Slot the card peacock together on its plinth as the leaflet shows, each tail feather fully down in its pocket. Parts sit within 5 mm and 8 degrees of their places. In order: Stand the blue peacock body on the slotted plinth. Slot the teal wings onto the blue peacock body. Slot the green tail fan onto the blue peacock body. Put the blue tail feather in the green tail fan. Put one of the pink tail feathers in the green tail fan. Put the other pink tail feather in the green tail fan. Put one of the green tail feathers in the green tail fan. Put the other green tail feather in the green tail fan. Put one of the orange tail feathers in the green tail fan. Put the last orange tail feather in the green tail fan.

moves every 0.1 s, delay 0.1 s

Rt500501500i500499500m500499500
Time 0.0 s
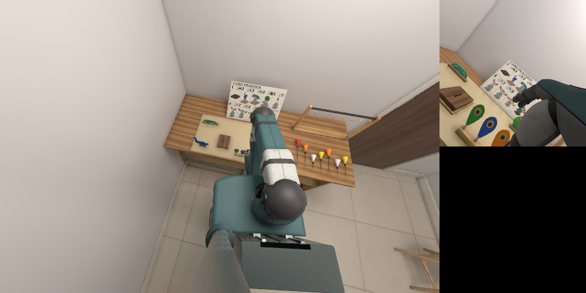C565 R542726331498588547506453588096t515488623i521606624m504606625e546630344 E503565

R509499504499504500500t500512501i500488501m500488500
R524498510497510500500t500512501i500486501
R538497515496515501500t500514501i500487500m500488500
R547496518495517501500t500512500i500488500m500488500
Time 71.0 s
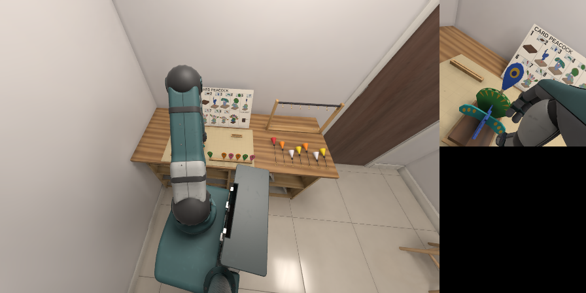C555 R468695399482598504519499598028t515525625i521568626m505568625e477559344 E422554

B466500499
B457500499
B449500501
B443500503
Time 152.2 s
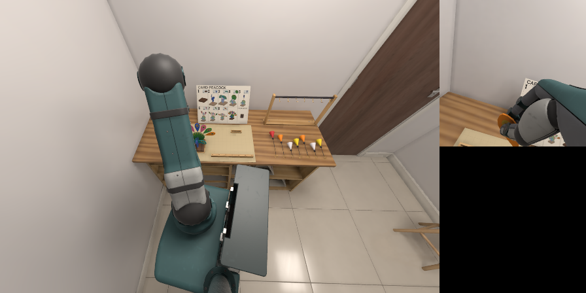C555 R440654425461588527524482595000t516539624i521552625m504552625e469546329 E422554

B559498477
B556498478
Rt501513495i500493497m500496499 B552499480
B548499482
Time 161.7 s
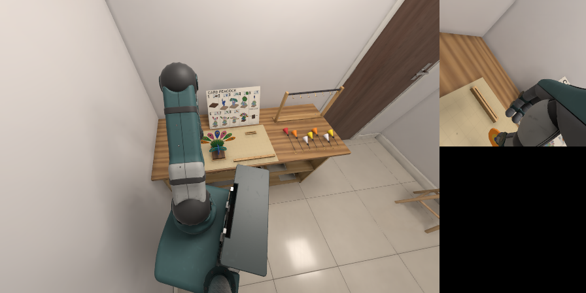C555 R467687402513598513472491596028t515526624i521568625m504569626e474554340 E422554

R505475467
R505482469
R503491481
R501497494
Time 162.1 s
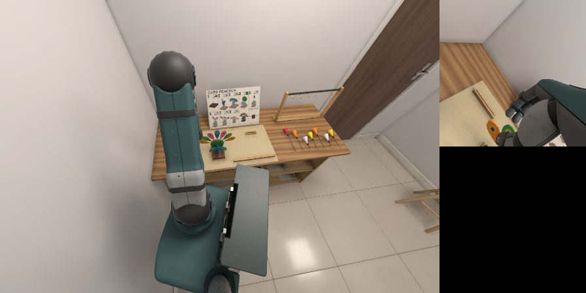C555 R468676389513598513472491596028t515526624i521568625m504569626e475543327 E422554

hold
hold
hold
hold
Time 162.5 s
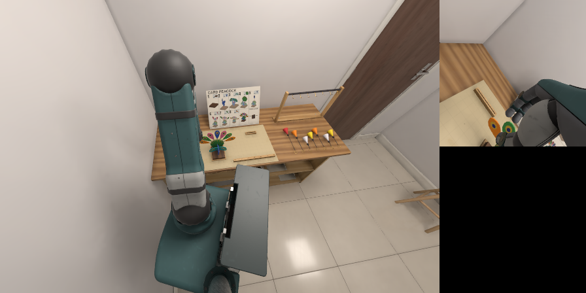C555 R468675387513598513472491596028t515526624i521568625m504569626e475542325 E422554

hold
hold
hold
hold
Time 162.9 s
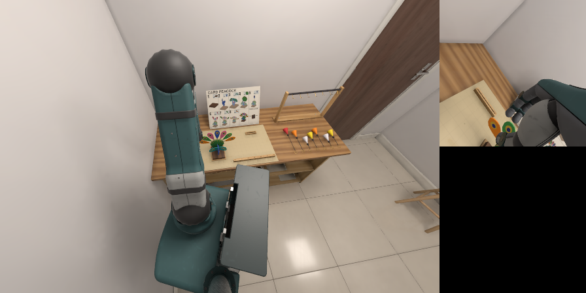C555 R468675387513598513472491596028t515526624i521568625m504569626e475542325 E422554

hold
hold
hold
hold
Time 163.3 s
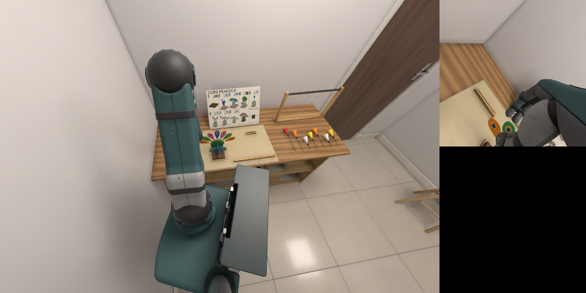C555 R468675387513598513472491596028t515526624i521568625m504569626e475542325 E422554

done
